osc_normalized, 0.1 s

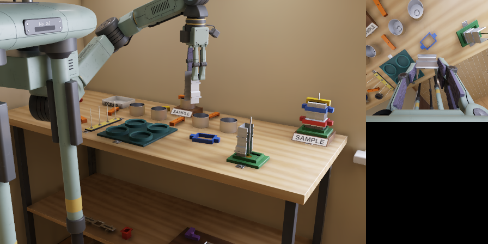R 493 -351 237, -1 1 -100, -67 -74 0, 47. Base. Camera -727 -808 483, 88 36 -30, 38 -93 1

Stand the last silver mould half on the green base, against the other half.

[-0.062, -0.165, 0.019, 0.000, -0.004, -0.201, 0.37, 0.000, 0.000, 0.000]
